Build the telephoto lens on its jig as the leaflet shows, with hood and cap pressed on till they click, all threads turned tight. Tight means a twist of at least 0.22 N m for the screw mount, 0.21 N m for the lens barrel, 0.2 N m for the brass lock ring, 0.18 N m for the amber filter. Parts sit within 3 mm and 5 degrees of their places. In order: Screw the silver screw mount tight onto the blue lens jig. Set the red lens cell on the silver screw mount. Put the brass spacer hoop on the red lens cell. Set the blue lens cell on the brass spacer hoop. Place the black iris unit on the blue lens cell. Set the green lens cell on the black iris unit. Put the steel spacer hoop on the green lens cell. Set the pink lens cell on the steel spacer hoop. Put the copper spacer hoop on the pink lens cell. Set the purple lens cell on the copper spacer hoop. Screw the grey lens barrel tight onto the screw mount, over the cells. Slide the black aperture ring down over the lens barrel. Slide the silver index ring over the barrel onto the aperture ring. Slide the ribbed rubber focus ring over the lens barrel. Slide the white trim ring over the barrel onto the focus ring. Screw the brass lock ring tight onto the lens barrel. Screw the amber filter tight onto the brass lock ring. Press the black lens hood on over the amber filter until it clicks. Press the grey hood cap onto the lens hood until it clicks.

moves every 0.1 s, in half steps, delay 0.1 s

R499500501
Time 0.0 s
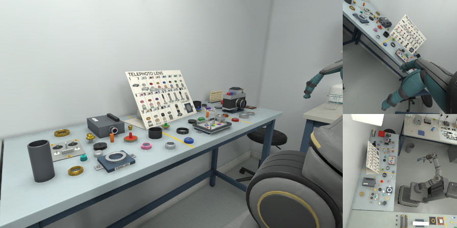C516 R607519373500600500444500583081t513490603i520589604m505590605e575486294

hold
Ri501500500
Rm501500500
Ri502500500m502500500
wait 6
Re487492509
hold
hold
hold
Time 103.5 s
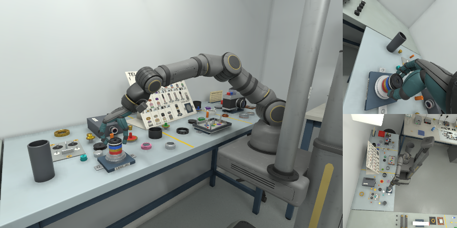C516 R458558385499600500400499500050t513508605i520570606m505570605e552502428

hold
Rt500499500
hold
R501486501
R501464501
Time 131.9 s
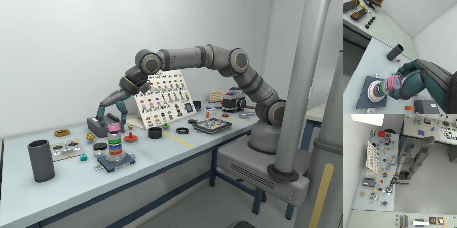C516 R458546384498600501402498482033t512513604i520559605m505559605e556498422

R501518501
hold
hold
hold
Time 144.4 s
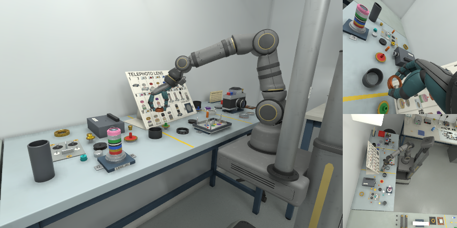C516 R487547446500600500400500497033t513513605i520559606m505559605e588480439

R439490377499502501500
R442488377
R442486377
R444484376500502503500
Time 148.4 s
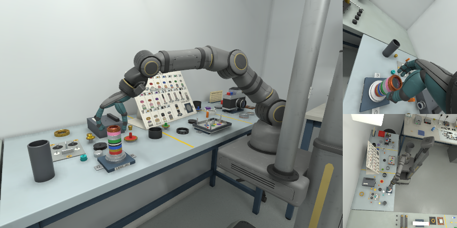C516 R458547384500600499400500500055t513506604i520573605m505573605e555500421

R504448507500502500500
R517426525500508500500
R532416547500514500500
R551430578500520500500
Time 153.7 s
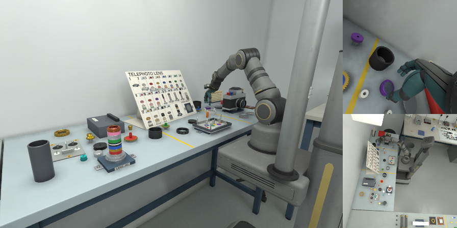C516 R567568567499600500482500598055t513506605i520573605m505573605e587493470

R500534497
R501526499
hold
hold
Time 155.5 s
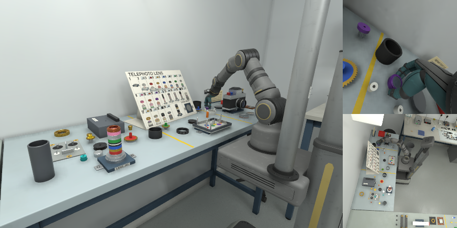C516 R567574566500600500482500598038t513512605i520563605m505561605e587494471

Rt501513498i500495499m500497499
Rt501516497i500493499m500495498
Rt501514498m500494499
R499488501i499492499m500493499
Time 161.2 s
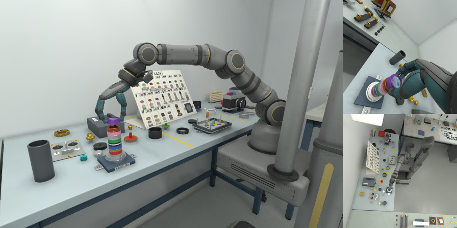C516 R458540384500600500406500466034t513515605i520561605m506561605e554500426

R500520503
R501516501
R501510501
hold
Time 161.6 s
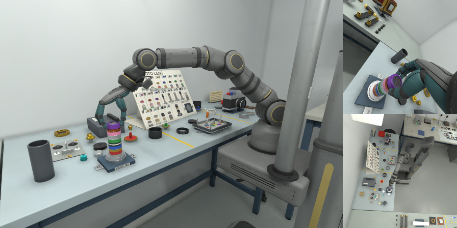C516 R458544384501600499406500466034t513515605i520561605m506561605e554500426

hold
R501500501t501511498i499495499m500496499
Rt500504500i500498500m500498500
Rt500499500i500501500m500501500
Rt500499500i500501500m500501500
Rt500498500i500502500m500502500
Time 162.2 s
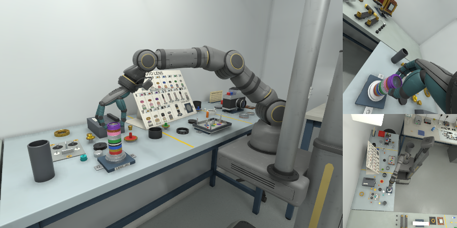C516 R458544384501600499406500466037t513513605i520562605m506562605e554500426

Rt500498500i500503500m500503500
Rt500495500i500506500m500507500
Rt500491500i500511500m500511500
Rt500490500i500512500m500512500
hold
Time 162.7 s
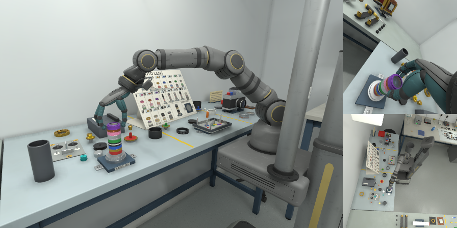C516 R458545384501600499406500466048t513508605i520569606m506569605e554500426

hold
Rt500499500
R500496503
R500482503
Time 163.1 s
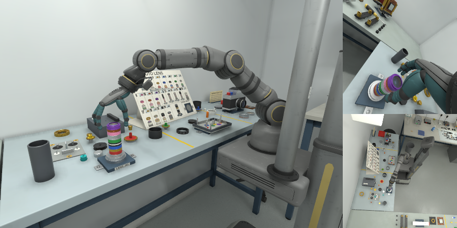C516 R458544384501600499406500466063t513501605i520577605m506577605e554500426

R501464501
R501446501
R503438503
R503452503
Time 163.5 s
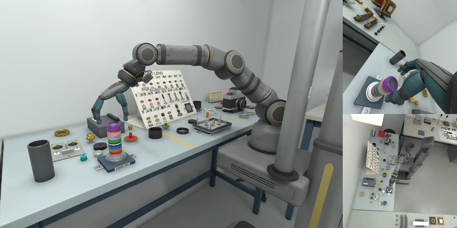C516 R458537384501600499406500466063t513501605i520577605m506577605e554501425

hold
hold
hold
hold
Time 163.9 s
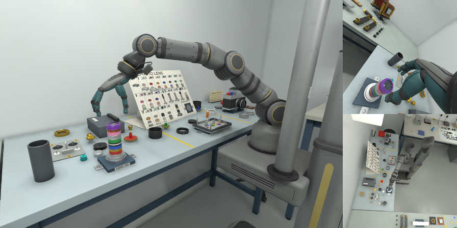C516 R458534384501600499406500466063t513501605i520577605m506577605e554501424

B500501500
B500508500
B500521500
B500536500
B500549500
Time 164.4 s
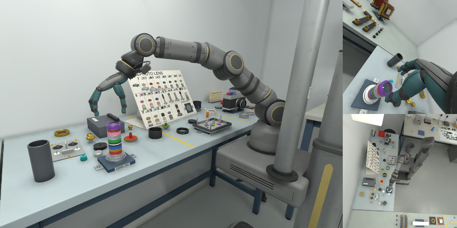C516 R456534382500600499406500466063t513501605i520577605m506577605e551501422

B500557500
B500560501
B499558501
B499552500
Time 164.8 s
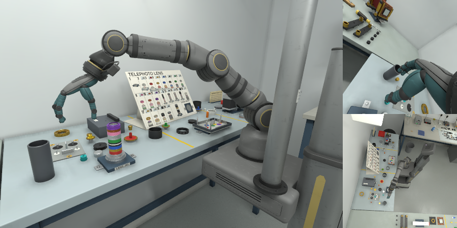C516 R435534365501600499406500465063t513501605i520577605m506577605e528501403

B500542500
B500529500
B500514500
hold
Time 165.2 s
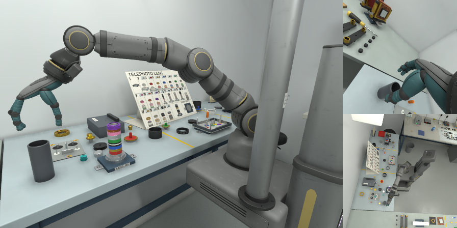C516 R423534355501600500406501465063t513501605i520577605m506577605e519501395

hold
hold
hold
hold
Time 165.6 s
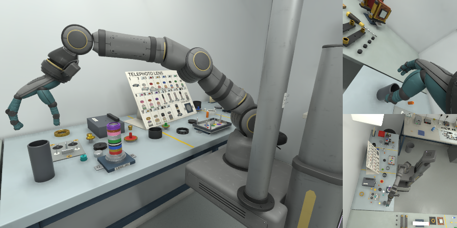C516 R423534355501600499406500466063t513501605i520577605m506577605e519501395

hold
R493514522
R487530545
R480544564
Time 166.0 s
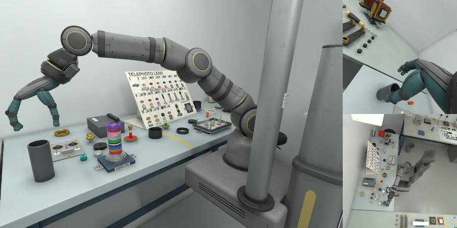C516 R422535356501600500406500465063t513501605i520577605m506577605e518501395

R480548567501500501500
R485536549
hold
hold
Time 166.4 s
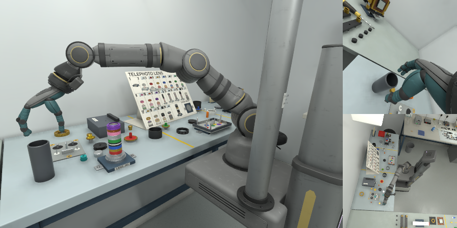C516 R419543365500600500406500465063t513501605i520577605m506577605e518501400

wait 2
R500498503
R499500501
R485512492
R474526483
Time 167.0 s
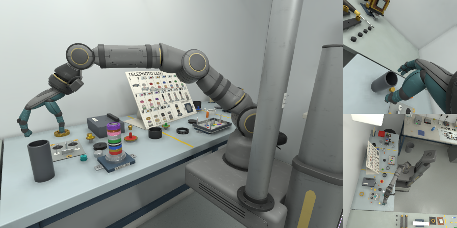C516 R419543366500600500406500466063t513501605i520577605m506577605e518502400

R475536482
R485538489
R496536498
R501536501
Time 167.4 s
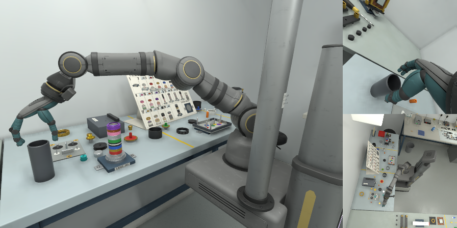C516 R415549363500600500406500465063t513501605i520577605m506577605e514507398

R501530501
R501522501
hold
hold
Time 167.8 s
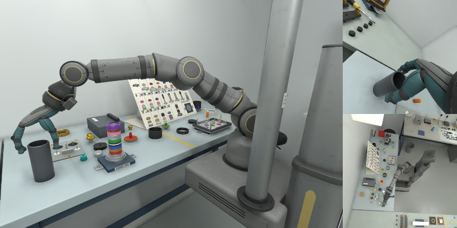C516 R415554363500600500406500465063t513501605i520577605m506577605e514507399

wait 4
R503498503
hold
hold
hold
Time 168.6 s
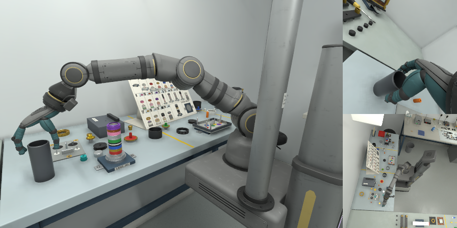C516 R415554363500600500406500465063t513501605i520577605m506577605e514507399

Rt500501500i500498500m500497500
Rt500503500i500496500m500495500
Ri500496500
R501498501t500503500i500496500m500495500
Rt500503500i500496500m500495500
Rt500503500i500495500m500495500
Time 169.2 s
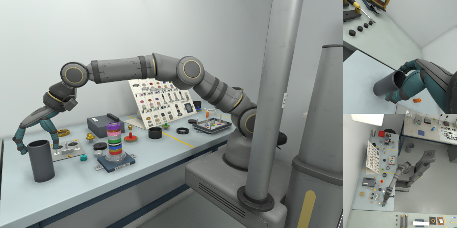C516 R415554363500600500406500465056t513504605i520573605m506572605e514507399

Rt500503500i500495500m500495500
Rt500503500i500495500m500495500
Rt500503500i500495500m500501500
Rt500504500i500495500m500502500
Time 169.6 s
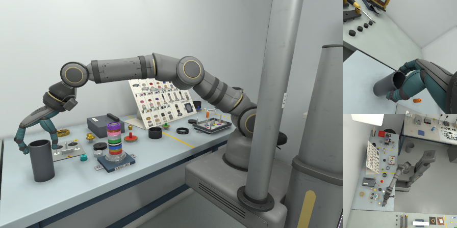C516 R415554363500600500406500465047t513507605i520567605m506566606e514507399

Ri500495500
Ri500498500m500497500
Rt501510499i499494499m499492499
Rt501518497i499491498m499489497
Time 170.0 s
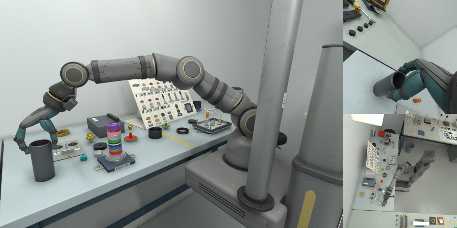C516 R415554363500600500406500465045t513508605i520565606m506568606e514507399

R501496501t501520497i499490498m500490497
R503478503t501522496i499487498m500489497
R506456503500496500500
R521442511500484500500
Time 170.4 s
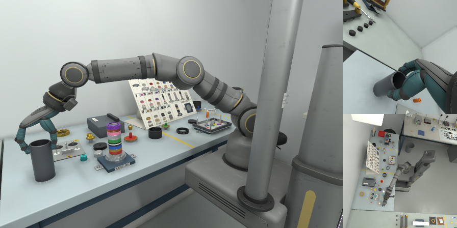C516 R415553363500600500406500466041t513510605i521564605m505564605e514507399

R536440519500470500500t501515498i498491498m500493498
R547442528500460500500t502517497i498490498m500492498
R552444531500456500500t502520497i498489498m500491498
R555446531500456500500t502523496i498488498m500490498
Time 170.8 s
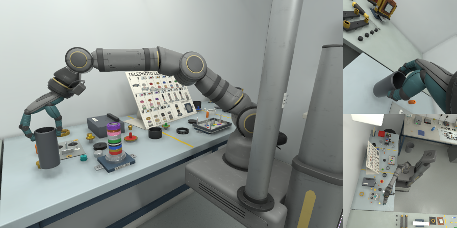C516 R421543366500600500413500451041t512510604i520563606m505564605e518501405

R557444530499456499500
R558440531499454499500t502522496
R558438531499454499500
R562434533500454500500
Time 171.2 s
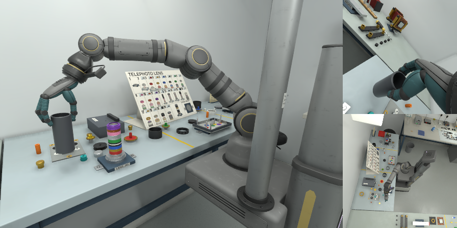C516 R429535370500600500426500432041t513510604i520563606m505564605e521498410

R565432533500456500500
R572430535500456500500
R576432536499456499500
R580444538499454499500
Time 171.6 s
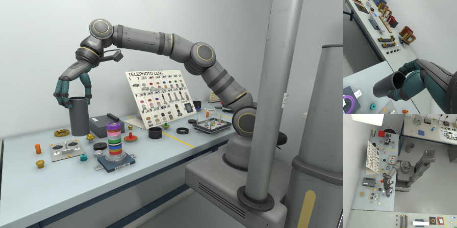C516 R439524375499600500446500416041t513510604i520563606m505564606e526495414

R580458538499454499500
R580474538500454500500
R575486535501458499500
R554492527500470497500
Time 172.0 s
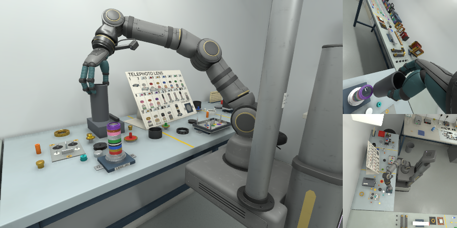C516 R452517381499600500470499405041t513510604i520563606m505564606e532491419

R529498514500484497500
R511498506
hold
hold
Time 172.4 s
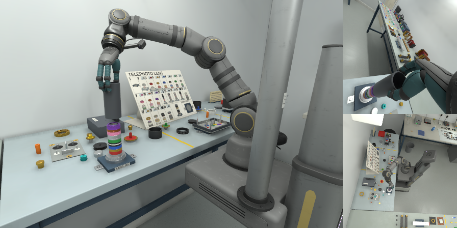C516 R458516384500600500483500402041t513510604i520563606m505564606e535490421

hold
R500512500
R500524497
R500530497501500501500
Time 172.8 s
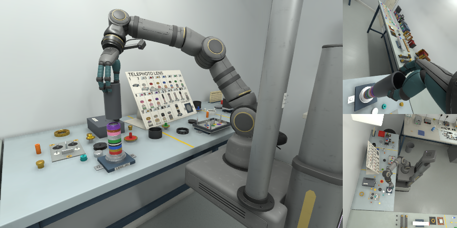C516 R458518384500600500483500402041t513510604i520563606m505564606e535490421

R500528500
R501526501
R501524501
R501518501
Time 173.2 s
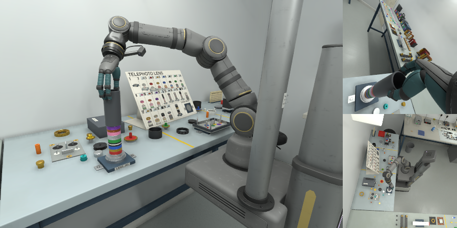C516 R458522384500600501483501402041t513510604i520563606m505564606e536490421

hold
hold
R501498501
hold
hold
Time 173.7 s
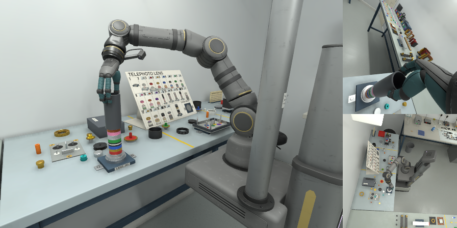C516 R458524384500600501483501402041t513510604i520563606m505564606e536490422

R501522501
R501546501e502504514
R501566501
R501570501
R503572503
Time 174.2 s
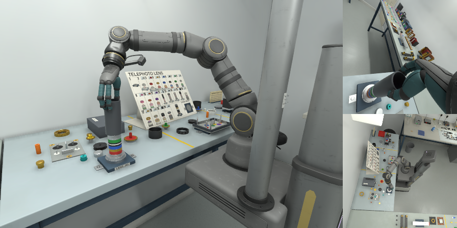C516 R458530384500600501483501402041t513510604i520563606m505564606e537490423

R503568503
R501556501
R501540501
R501526501
